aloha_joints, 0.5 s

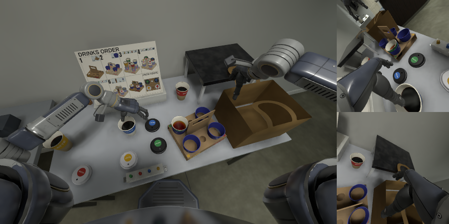R joints 67 99 -87 110 67 -70 60, 501 -279 322, -1 0 -100, 98 -20 -1, 96, tips 15 -12 123, 23 106 124, 6 106 126, -10 40 66, -21 39 59. L joints 62 64 -92 93 94 -67 -58, 441 170 159, 1 0 -100, -13 99 0, 96, tips 15 13 123, 24 -106 124, 7 -106 125, -10 -40 66, -21 -39 60. Torso joints 671. Base. Head 0 56. Camera 105 0 720, 56 0 -83, 0 -100 0
[1.080, 1.113, -1.601, 1.621, 1.641, -1.166, -1.004, 1.00, 0.015, 0.013, 0.123, 0.024, -0.106, 0.124, 0.007, -0.106, 0.125, -0.010, -0.040, 0.066, -0.021, -0.039, 0.060, 1.162, 1.720, -1.522, 1.911, 1.178, -1.215, 1.054, 1.00, 0.015, -0.012, 0.123, 0.023, 0.106, 0.124, 0.006, 0.106, 0.126, -0.010, 0.040, 0.066, -0.021, 0.039, 0.059, 0.671, 0.000, 0.000, 0.000, 0.000, 0.978]

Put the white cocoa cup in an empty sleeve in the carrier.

[1.163, 1.134, -1.578, 1.541, 1.721, -1.265, -1.178, 1.00, 0.015, 0.013, 0.123, 0.024, -0.106, 0.124, 0.006, -0.107, 0.125, -0.010, -0.040, 0.066, -0.021, -0.039, 0.060, 1.161, 1.718, -1.525, 1.911, 1.174, -1.214, 1.055, 1.00, 0.015, -0.013, 0.123, 0.023, 0.106, 0.124, 0.006, 0.106, 0.125, -0.010, 0.040, 0.066, -0.021, 0.039, 0.059, 0.672, 0.000, 0.000, 0.000, -0.001, 0.977]
